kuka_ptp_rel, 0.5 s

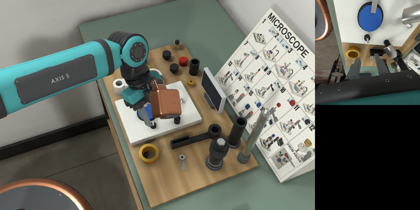R joints -32 -8 113 -25 75 94, 541 194 117, 24 -33 -91, 82 57 1, 39. Camera 488 -284 864, 8 57 -82, 99 -14 -1

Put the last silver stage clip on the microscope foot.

PTP_REL {A1 10.39, A2 7.40, A3 -3.12, A4 5.97, A5 3.10, A6 21.63}
